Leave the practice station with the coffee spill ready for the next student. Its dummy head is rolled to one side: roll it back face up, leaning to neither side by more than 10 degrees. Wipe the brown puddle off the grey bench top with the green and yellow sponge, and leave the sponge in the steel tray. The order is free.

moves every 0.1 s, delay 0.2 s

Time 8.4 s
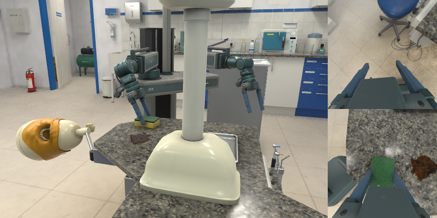C517 R483590502542589482461500408057e461534538 L616591548521591464413500450080e590534592

R502493479497516495500
R502496481498518498497
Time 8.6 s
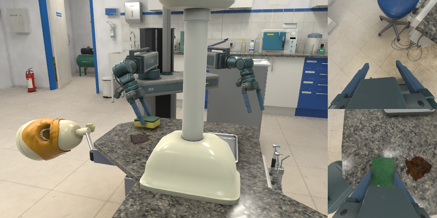C517 R483588498544586477454500411055e460534537 L616591548521591464413500450080e590534592

R501498482499518499500
R501499483500518500497
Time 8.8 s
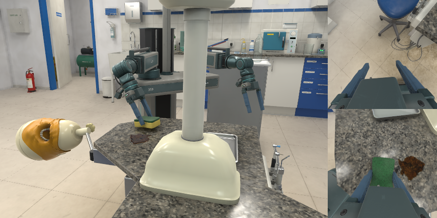C517 R484587493542585470442500418053e461534537 L616591548521591464413500450080e590534592

R501499484500518500500
R502499484499518500497
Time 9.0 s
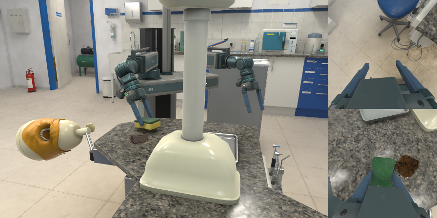C517 R484587490538585465432500427052e463534537 L616591548521591464413500450080e590534592

R501498483499518500500
R501499481500517500497
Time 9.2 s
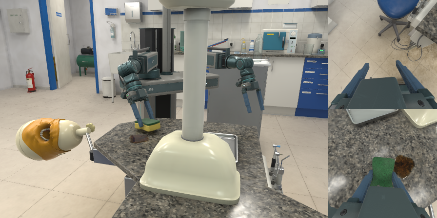C517 R484587487534585461425500434050e465534536 L616591548521591464413500450080e590534592

R501499479500516499500
R502499477499515500497
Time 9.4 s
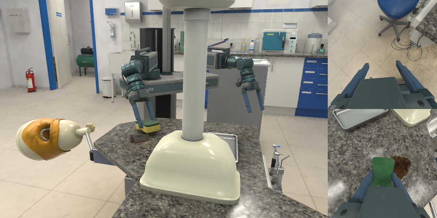C517 R484587482528586456415500447049e469534535 L616591548521591464413500450080e590534592

R501499481499510500500
R501499487499505500500
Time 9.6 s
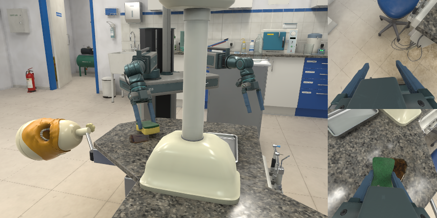C517 R485587477523585453410500456048e472534532 L616591548521591464413500450080e590534592

R500499495
R500499499500500500497
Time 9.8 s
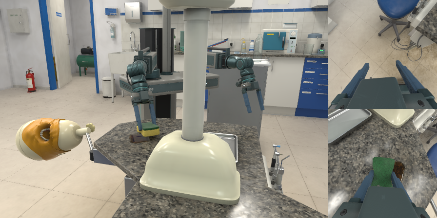C517 R485587474521585452408500460048e473534529 L616591548521591464413500450080e590534592

hold
hold
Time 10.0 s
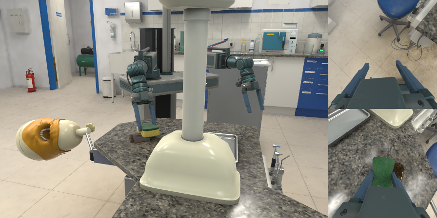C517 R485587473520585452408500461047e473534529 L616591548521591464413500450080e590534592

R502501498502501501500
R504505494505501502500
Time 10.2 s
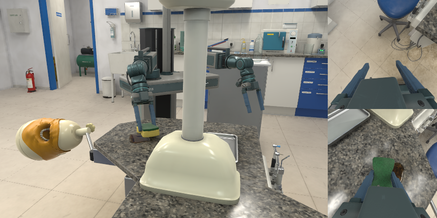C517 R485587473520586452408500460047e473534528 L616591548521591464413500450080e590534592

R505510490510501504500
R502512486512502505500
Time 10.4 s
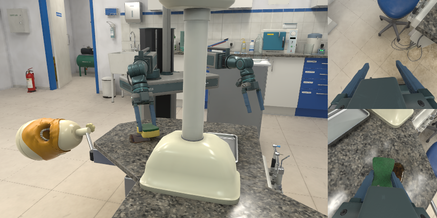C517 R486588473519587454408500461047e473534528 L616591548521591464413500450080e590534592

R493508480509503503500
R483503477504504501500
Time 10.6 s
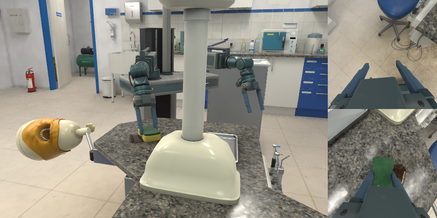C517 R487591469515592463407500462047e477534518 L616591548521591464413500450080e590534592

R473500482500504500500
R467500492499504501500
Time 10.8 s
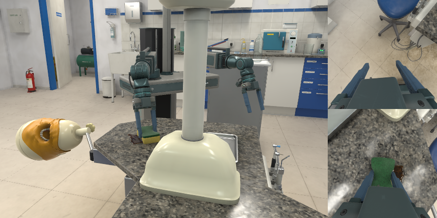C517 R485592466514593466407501464047e476534514 L616591548521591464413500450080e590534592

R467500505500504501500
R472500517500504501500
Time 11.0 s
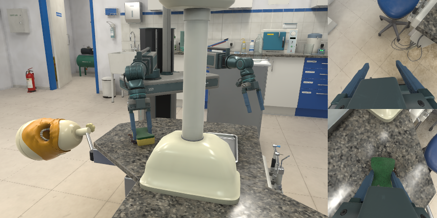C517 R479592463513593465406501467047e473534510 L616591548521591464413500450080e590534592

R485499526500504501500
R500499530500504501500
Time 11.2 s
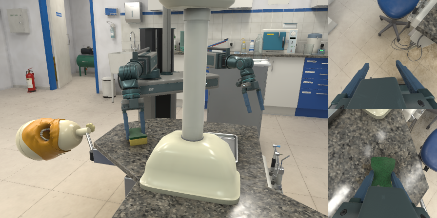C517 R472592465512593465405501470047e466534512 L616591548521591464413500450080e590534592

R515499527500504501500
R526499519500504500500
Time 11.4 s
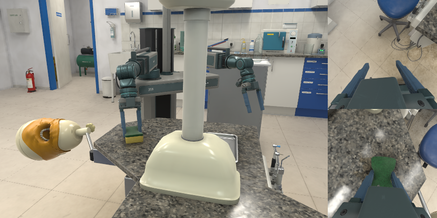C517 R472592471510593464404500473047e467534518 L616591548521591464413500450080e590534592

R532499507500504500500
R531499495500503500500
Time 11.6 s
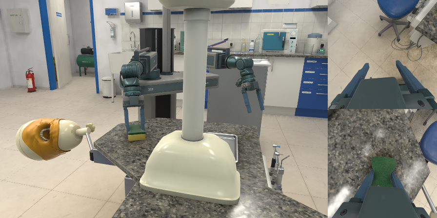C517 R476592475509593464403500476047e472534523 L616591548521591464413500450080e590534592

R523500482500503499500
R512500473500504499500
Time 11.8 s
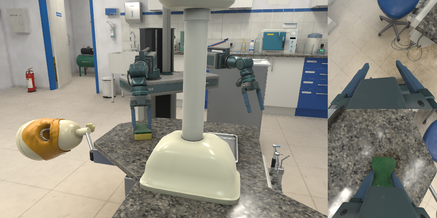C517 R483592474507593464402499478047e477534522 L616591548521591464413500450080e590534592

R495499472500504500500 L499499500
R482499476500504500500
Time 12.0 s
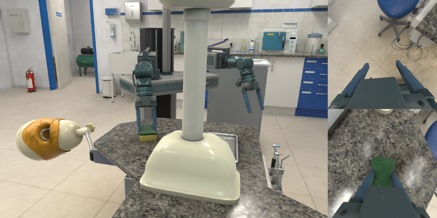C517 R485592469507593464402500481047e480534517 L616591548521591464413500450080e590534592

R471499486499504500500
R467499496499504500500
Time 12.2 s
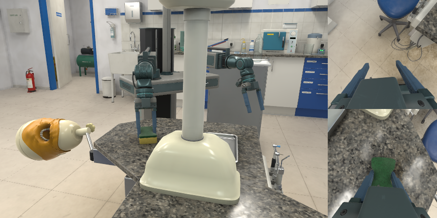C517 R483592464506593464401500484047e478534512 L616591548521591464413500450080e589534592

R469499510500504500500 L500499501
R476499521500504500500
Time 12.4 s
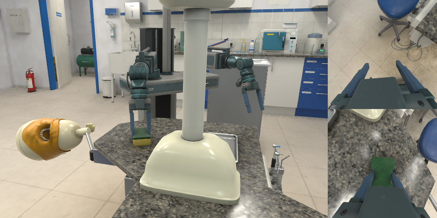C517 R476592463505593464401500487047e473534511 L616591548521591464413500450080e589534592

R491499528500504500500
R507499530500504501500
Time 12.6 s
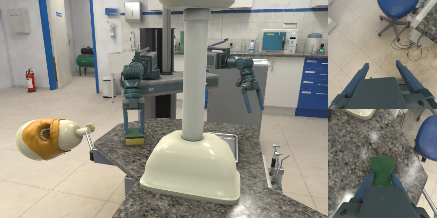C517 R471592466504593463401501489047e469534514 L616591548521591464413500450080e590534592

R521499524500504501500
R529499515500504500500
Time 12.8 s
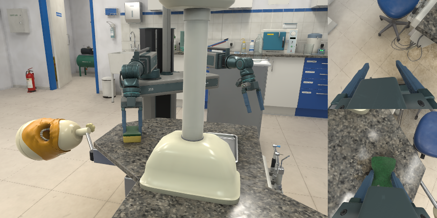C517 R472592472503593463400500492047e471534520 L615591548521591464413500450080e590534592

R531499501499504500500 L500499500
R529498491498503500500
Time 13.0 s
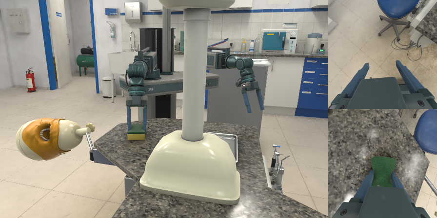C517 R478592475501593463400500495047e476534524 L615591548521591464413500450080e589534592

R521496488497503499500
R511495489495502499500
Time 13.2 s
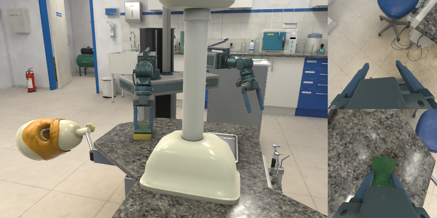C517 R482592474500593462400499498047e479534524 L615591548521591464413500450080e589534592

R504495493
hold
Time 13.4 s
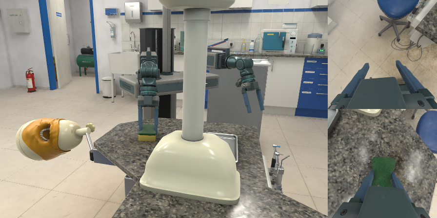C517 R486591471500591459400500500047e484534522 L615591548521591464413500450080e589534592

R500498500
hold
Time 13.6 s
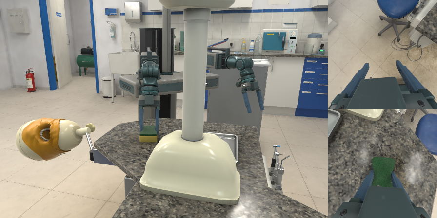C517 R486591470500591458400500500047e484534522 L616591548521591464413500450080e589534592

R500498501 L500498501
R500493501e500495501 L500493501e500495501
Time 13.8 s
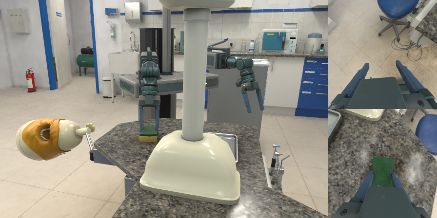C517 R486591470500591458400500500047e484534522 L616591548521591464413500450080e589534592

R500485501e500487501 L500486501e500487501
R500479501e500481501 L500479501e500481501
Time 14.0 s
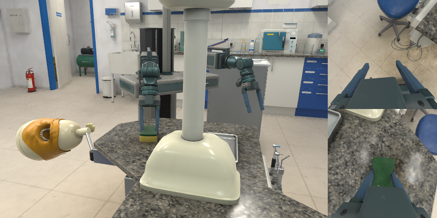C517 R486590470500591458400500500047e484533522 L616590548521591464413500450080e589533592

R500477501e500479500 L500477501e500479501
R500481501e500482500 L500481500e500482501
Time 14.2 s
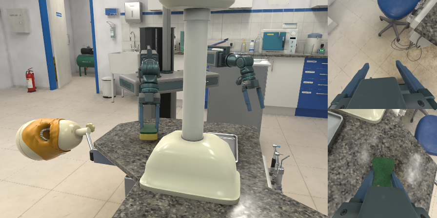C517 R487586470500591458400500500047e484529522 L616586548521591464413500450080e590529592

R500489501e500490500 L500489500e500490500
hold
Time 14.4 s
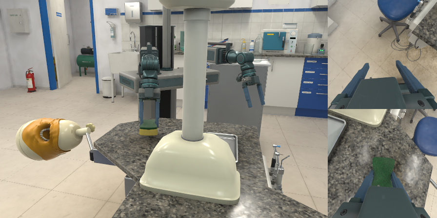C517 R487582470500591458400500500047e484525522 L616582548521591464413500450080e590525592

R500499500
hold
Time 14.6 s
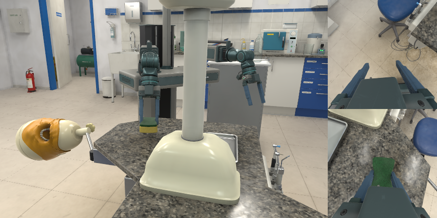C517 R487581470500591458400500500047e484524522 L616581548521591464413500450080e590524592

hold
R507498498
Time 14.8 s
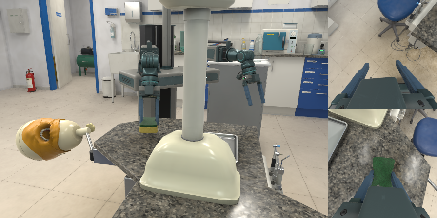C517 R487581470500591458400500500047e484524522 L616581548521591464413500450080e590524592

R516498494500501500500
R529498488500502500500
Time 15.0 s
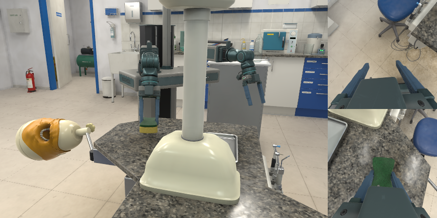C517 R488581470500591458400500500047e485524521 L616581548521591464413500450080e590524592

R540499483500503500500
R545499481500503500500
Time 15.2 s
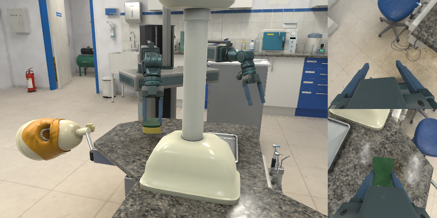C517 R493581467499591458400500501047e490524519 L616581548521591464413500450080e590524592

R546498481500503500500
R545498481500503499500
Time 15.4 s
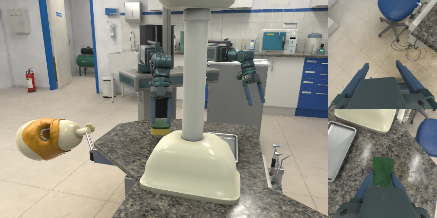C517 R503581463498591458400500504047e498524514 L616581548521591464413500450080e590524592

R545498481500503499500
R545498481500503500500
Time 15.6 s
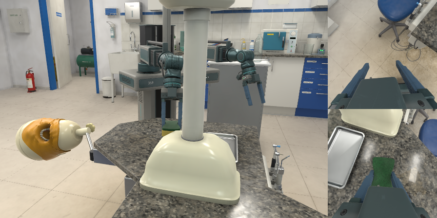C517 R512581459497591458400500506047e507524510 L616581548521591464413500450080e590524592

R545498481500503500500
R545498481500503499500
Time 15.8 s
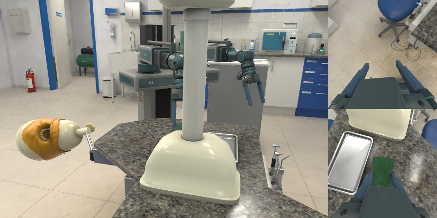C517 R522581455496591458400500508047e516524505 L616581548521591464413500450080e590524592

R545498481500503499500
R541498483500503500500
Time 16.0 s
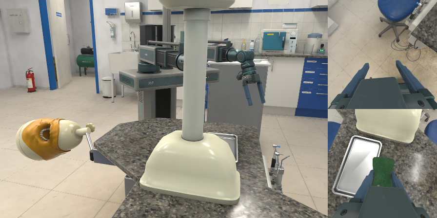C517 R529581452496591458401500510047e520524503 L616581548521591464413500450080e590524592

R535498485500502500500
R525498490
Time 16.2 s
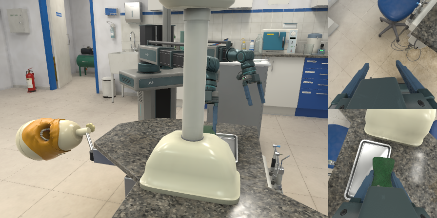C517 R541581447494591458401500513047e533524496 L616581548521591464413500450080e590524592

R514498495500501499500
R505498499 L499498501
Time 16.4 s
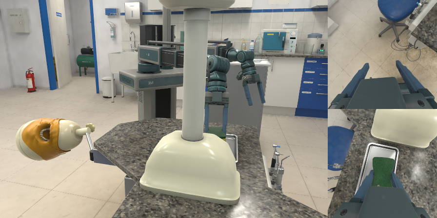C517 R547581444494591458401500514047e539524493 L616581548521591464413500450080e590524592

hold
hold
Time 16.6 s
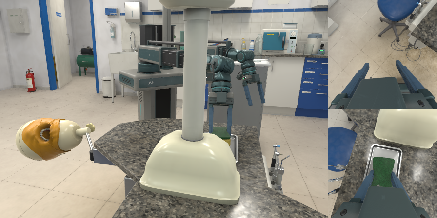C517 R548581444494591458401501515047e540524493 L616581548521591464413500450080e589524592

hold
hold
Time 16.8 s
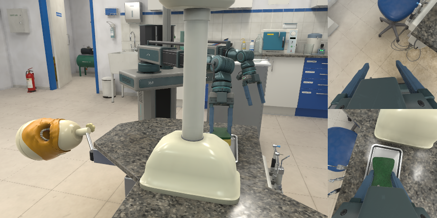C517 R548581444494591458401501515047e540524493 L616581548521591464413500450080e589524592

L500499501
R500503500e501505500 L500504501e500505501
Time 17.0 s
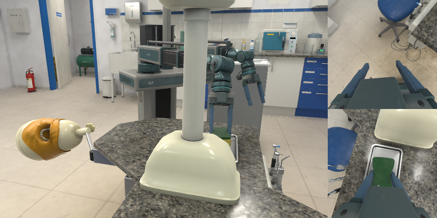C517 R548581444494591458401501515047e540524493 L616581548521591464413500450080e589524592

R500511500e501513500 L500511501e500513501
R500518501e501519500 L500518501e500519501
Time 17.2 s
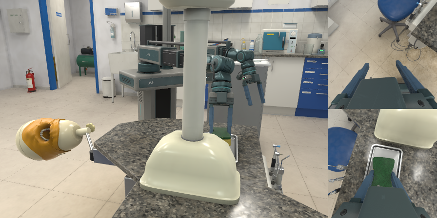C517 R548582444494591458401501515047e540525493 L616582548521591464413500450080e590525592

R499518501e501520501 L499518501e500520501
R499512501e501514501 L499512501e500514501
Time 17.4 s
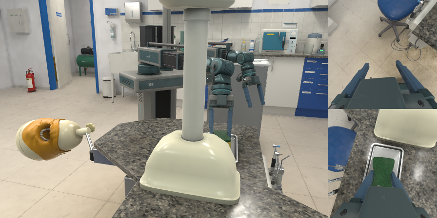C517 R548586444494591458401501515047e540529492 L616586548521591464413500450080e590529592

Re501506500 Le500506500
L500499500
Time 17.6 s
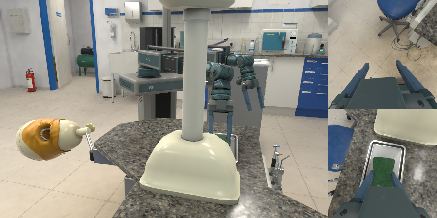C517 R548589444494591458401501515047e540532492 L616589548521591464413500450080e589532592

hold
hold
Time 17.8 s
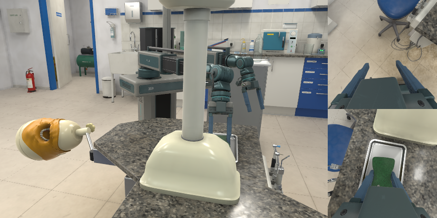C517 R548589444494591458401501515047e540532492 L616589548521591464413500450080e589532592

hold
R500499501500500501529
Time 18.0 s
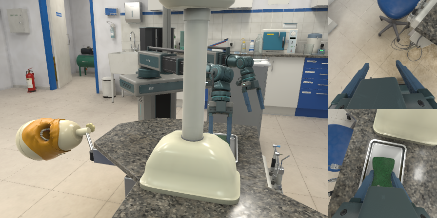C517 R548589444494591458401501515047e540532492 L616589548521591464413500450080e590532592

hold
hold
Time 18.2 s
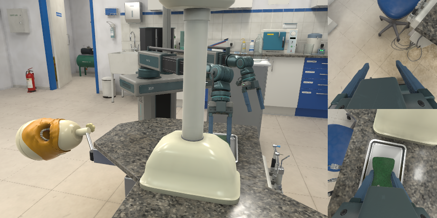C517 R548589444494591458401501515047e540532492 L616589548521591464413500450080e590532592

hold
hold
